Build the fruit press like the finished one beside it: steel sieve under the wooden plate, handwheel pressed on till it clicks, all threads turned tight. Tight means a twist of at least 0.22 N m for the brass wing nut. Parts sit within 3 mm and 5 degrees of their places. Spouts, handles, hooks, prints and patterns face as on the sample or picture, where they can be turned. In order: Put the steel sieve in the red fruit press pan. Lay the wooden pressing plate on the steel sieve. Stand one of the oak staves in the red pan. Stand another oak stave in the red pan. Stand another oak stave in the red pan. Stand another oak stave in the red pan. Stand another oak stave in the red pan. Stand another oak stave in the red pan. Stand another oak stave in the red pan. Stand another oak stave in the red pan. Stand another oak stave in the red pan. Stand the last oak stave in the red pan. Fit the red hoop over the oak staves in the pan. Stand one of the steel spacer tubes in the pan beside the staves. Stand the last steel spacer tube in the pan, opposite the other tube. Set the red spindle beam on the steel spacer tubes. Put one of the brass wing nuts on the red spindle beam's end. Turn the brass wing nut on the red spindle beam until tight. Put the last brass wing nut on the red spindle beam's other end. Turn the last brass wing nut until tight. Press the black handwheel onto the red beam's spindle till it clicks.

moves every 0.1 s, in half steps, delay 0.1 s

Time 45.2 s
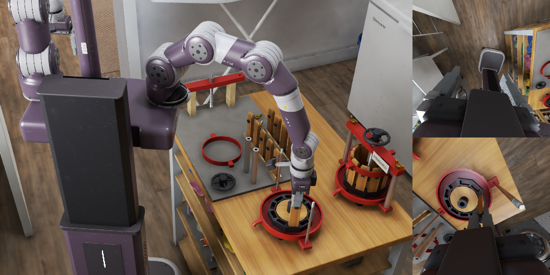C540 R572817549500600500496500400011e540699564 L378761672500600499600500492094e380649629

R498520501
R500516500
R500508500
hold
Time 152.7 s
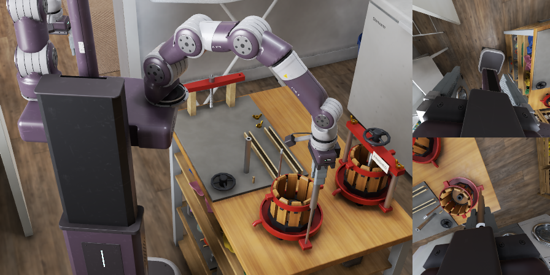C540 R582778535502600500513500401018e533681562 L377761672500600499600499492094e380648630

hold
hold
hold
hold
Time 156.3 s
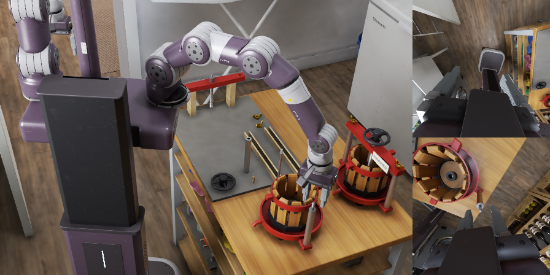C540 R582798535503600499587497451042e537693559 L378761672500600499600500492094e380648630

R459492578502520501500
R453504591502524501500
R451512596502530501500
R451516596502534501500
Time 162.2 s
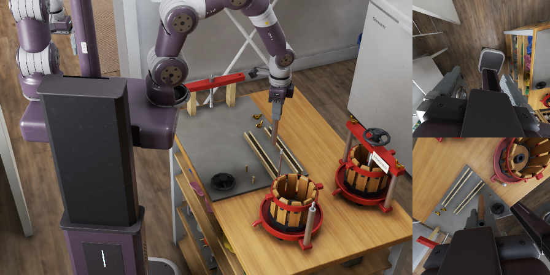C540 R562782612501600500471500404018e521668603 L378761672500600499600500492094e380648630

R519432428500522500500
R509438426498518499500
R502450434498514499500
R497466453498510499500
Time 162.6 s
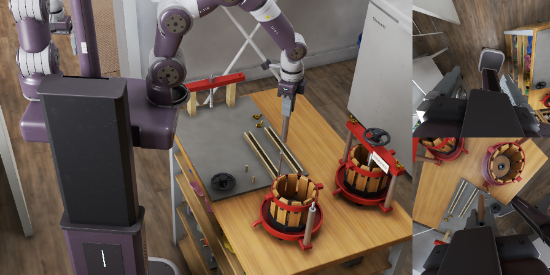C540 R567768598501600500456500410018e517661595 L378761672500600499600500492094e380648630

R495482474
R497492489
hold
hold
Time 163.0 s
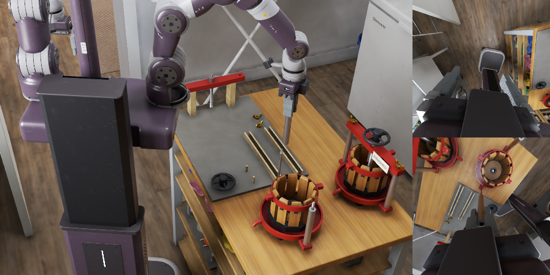C540 R567763591501600499452500412018e514659593 L378761672500600499600500492094e380648630

hold
R488506507501500498500
R478518512499500496500
R478530512
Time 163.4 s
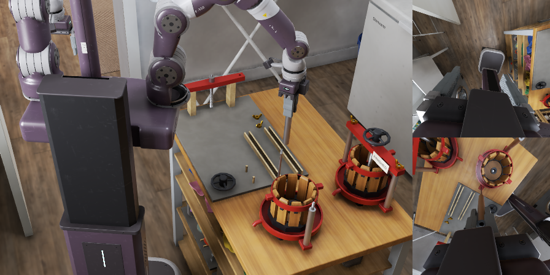C540 R566764592502600499452500412018e514659593 L378761672500600499600500492094e380648630

R483538508
R491536504
R496528501
R498514499
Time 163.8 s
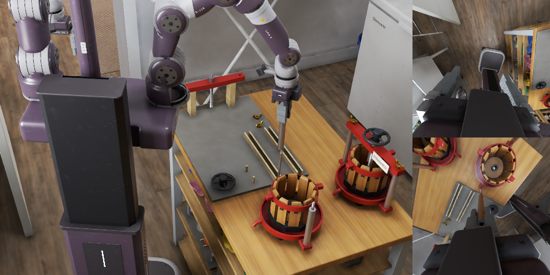C540 R563771594503600498452500412018e516661594 L378761672500600499600500492094e380648630

hold
hold
hold
R500506500
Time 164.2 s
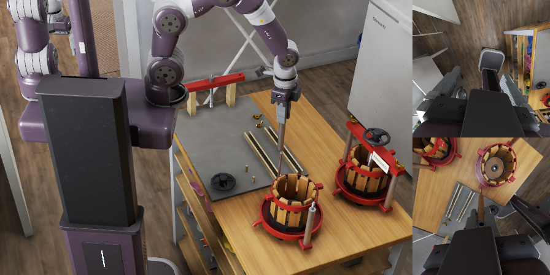C540 R563771594504600498452500412018e516662594 L378761672500600499600500492094e380648630

R501494498
R506476495
R510458493
R510458493
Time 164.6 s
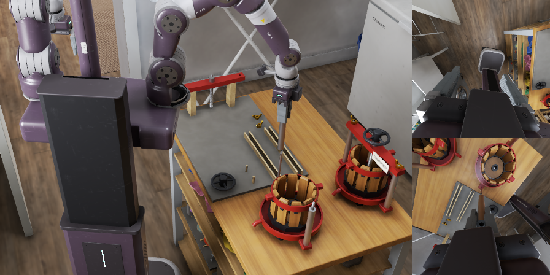C540 R564770593503600498452500412018e515661594 L379761672500600499600500492094e380648630

R508470494
R504486495
R501494498
hold
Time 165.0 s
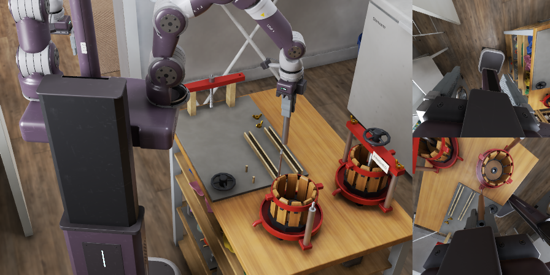C540 R566764592503600498452500412018e513659593 L378761672500600499600500492094e380648630

hold
R489508501
R482520505501500498500
R484532506
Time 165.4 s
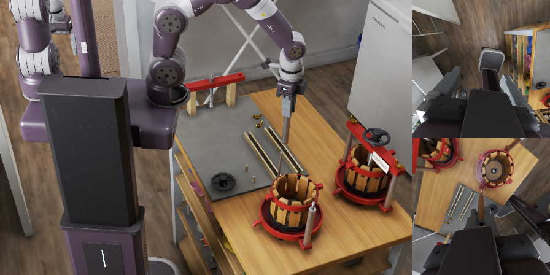C540 R566765592503600498452500412018e513659593 L378761672500600499600500492094e380648630

R491536504
R496534501
R496524499
R496518499
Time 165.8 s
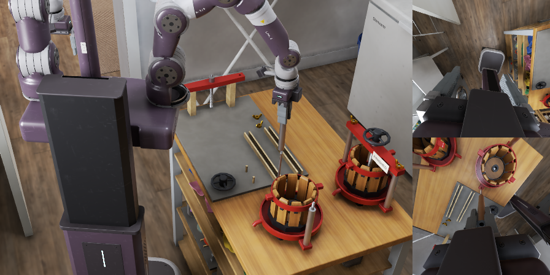C540 R564771593504600498452500412018e516662594 L378761672500600499600500492094e380648630

hold
hold
hold
R500510500
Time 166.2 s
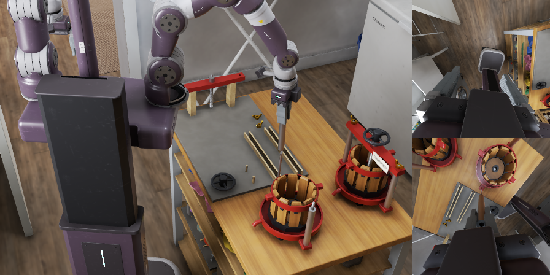C540 R563771593505600499452501412018e516662594 L377761672500600499600500492094e380648630

R500498500499500502500
R506480495
R510460493
R510458493
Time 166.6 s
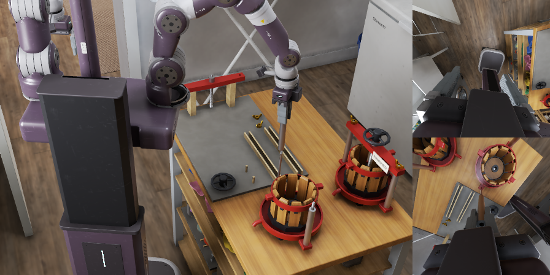C540 R564770593504600498452500412018e515661594 L378761672500600499600500492094e380648630

R506470493
R504486495
hold
hold
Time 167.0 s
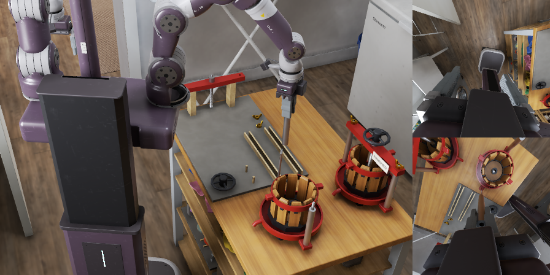C540 R566764592504600498452500412018e514659593 L378761672500600499600500492094e380648630

hold
R489506503
R484516506
R486526506
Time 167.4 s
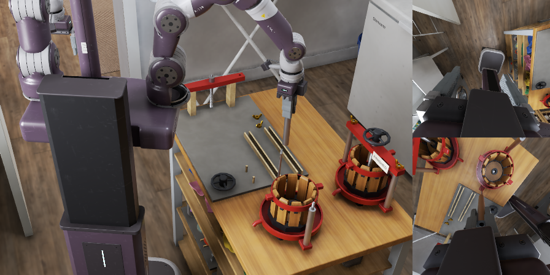C540 R566765592504600498452500412018e514659593 L378761672500600499600500492094e380648630

R491532504
R496528501
R498520499
R498510499
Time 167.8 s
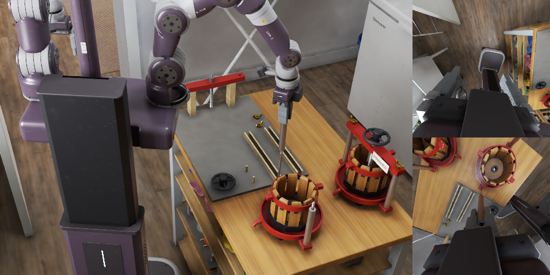C540 R564772593504600498452500412018e516662594 L378761672500600499600500492094e380648630

hold
hold
hold
R498510499500484500500
